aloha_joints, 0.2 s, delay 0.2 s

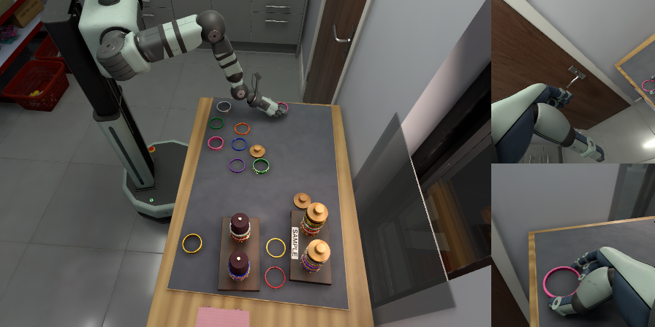R joints 107 -5 9 95 30 42 88, 618 -188 19, 63 38 -68, 52 -85 1, 38, tips 15 4 104, 13 74 105, 6 37 62, -9 34 56. L joints 154 2 64 77 72 -31 -16, 498 10 432, 0 0 -100, -100 0 0, 81, tips 13 10 103, 18 -89 104, 3 -89 105, -11 -90 102. Torso joints 761. Base. Camera 312 -1023 893, 11 55 -83, 98 -18 1
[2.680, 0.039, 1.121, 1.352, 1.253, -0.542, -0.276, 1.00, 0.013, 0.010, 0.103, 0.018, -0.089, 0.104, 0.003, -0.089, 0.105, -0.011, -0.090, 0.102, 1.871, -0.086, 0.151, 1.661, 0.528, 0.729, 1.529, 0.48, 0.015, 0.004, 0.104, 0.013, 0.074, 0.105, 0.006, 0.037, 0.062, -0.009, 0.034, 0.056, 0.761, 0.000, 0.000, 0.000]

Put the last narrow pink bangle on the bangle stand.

[2.682, 0.038, 1.123, 1.355, 1.255, -0.541, -0.274, 1.00, 0.013, 0.010, 0.103, 0.018, -0.089, 0.104, 0.003, -0.089, 0.105, -0.011, -0.090, 0.102, 2.031, -0.025, 0.087, 1.852, 0.467, 0.758, 1.524, 0.27, 0.014, 0.014, 0.104, 0.013, 0.065, 0.105, 0.006, 0.037, 0.060, -0.009, 0.034, 0.054, 0.762, 0.000, 0.000, 0.000]
